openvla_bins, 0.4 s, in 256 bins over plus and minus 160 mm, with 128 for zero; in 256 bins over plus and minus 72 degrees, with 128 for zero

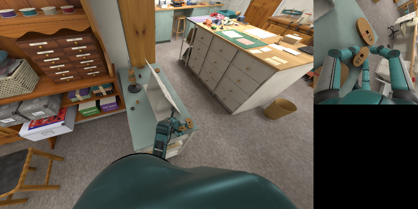R 180 156 710, 77 27 57, 44 42 -79, 33, tips 0 -26 152, 19 11 151, -23 14 153. Base. Head -24 52. Camera 1462, 0 -61 -79

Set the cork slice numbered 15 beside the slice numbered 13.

128 129 129 128 128 128 30 128 128 128 128 128 128 127 129 128 128 128 128 128 128
